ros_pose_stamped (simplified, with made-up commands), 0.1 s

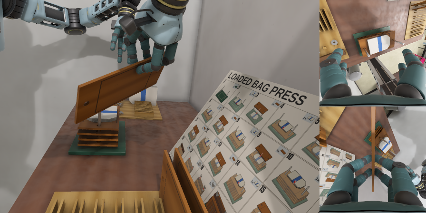R 527 -146 282, -21 57 -79, -69 49 53, 0, tips 19 -6 129, 19 8 130, -19 8 131, -19 -7 130. L 452 219 267, -4 -37 -93, -9 -92 37, 112, tips 19 71 128, 19 -72 128, -19 -71 128, -19 71 128. Base. Camera 517 -639 333, 10 96 -27, 99 -7 10
right_pose: {position: {x: 0.5273, y: -0.1463, z: 0.2822}, orientation: {x: -0.390, y: 0.863, z: 0.320, w: 0.024}}
right_gripper: {position: 0.0000}
right_thumb: {thumb_x: 0.0188, thumb_y: -0.0064, thumb_z: 0.1295}
right_index: {index_x: 0.0186, index_y: 0.0081, index_z: 0.1302}
right_middle: {middle_x: -0.0186, middle_y: 0.0078, middle_z: 0.1306}
right_ring: {ring_x: -0.0186, ring_y: -0.0068, ring_z: 0.1304}
left_pose: {position: {x: 0.4520, y: 0.2186, z: 0.2673}, orientation: {x: 0.981, y: -0.050, z: -0.012, w: 0.188}}
left_gripper: {position: 0.1117}
left_thumb: {thumb_x: 0.0189, thumb_y: 0.0715, thumb_z: 0.1275}
left_index: {index_x: 0.0186, index_y: -0.0718, index_z: 0.1277}
left_middle: {middle_x: -0.0186, middle_y: -0.0715, middle_z: 0.1278}
left_ring: {ring_x: -0.0186, ring_y: 0.0714, ring_z: 0.1282}
base: {forward: 0.0000, left: 0.0000, turn_left: 0.000}

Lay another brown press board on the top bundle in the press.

right_pose: {position: {x: 0.5256, y: -0.1155, z: 0.2820}, orientation: {x: -0.303, y: 0.871, z: 0.385, w: 0.028}}
right_thumb: {thumb_x: 0.0187, thumb_y: 0.0196, thumb_z: 0.1115}
right_index: {index_x: 0.0186, index_y: -0.0317, index_z: 0.0956}
right_middle: {middle_x: -0.0186, middle_y: -0.0333, middle_z: 0.0941}
right_ring: {ring_x: -0.0186, ring_y: 0.0332, ring_z: 0.0951}
left_pose: {position: {x: 0.4527, y: 0.1584, z: 0.2682}, orientation: {x: 0.980, y: -0.050, z: -0.011, w: 0.192}}
left_thumb: {thumb_x: 0.0189, thumb_y: 0.0717, thumb_z: 0.1275}
left_index: {index_x: 0.0186, index_y: -0.0722, index_z: 0.1276}
left_middle: {middle_x: -0.0186, middle_y: -0.0719, middle_z: 0.1276}
left_ring: {ring_x: -0.0186, ring_y: 0.0723, ring_z: 0.1277}
